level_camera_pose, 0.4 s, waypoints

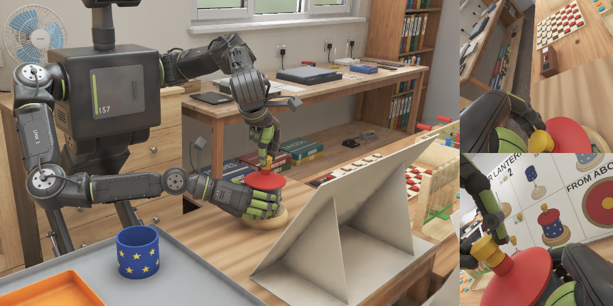R 96 503 1031, 75 32 58, 62 -1 -79, 77, tips 17 1 125, 22 93 125, 5 94 125, -12 92 121, -26 93 108. L 98 408 1032, -1 100 0, -43 0 -90, 23, tips 16 -28 124, 24 -66 126, 6 -65 125, -10 -43 56, -22 -42 51. Base. Camera 1373, 1 36 93, 100 -3 0
R524626508575532558562499421077t500500500i500500500m500500500r500500500l500500500 L525602508499600500457500410023t500500500i500500500m500500500r500500500l500500500 B500500500

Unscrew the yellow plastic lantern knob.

R524628507574533558561500421062t495530498i499483500m500492500r499496500l497500500 L524602508498600501443500418039t499509500i500492500m500492500r500501503l500501503
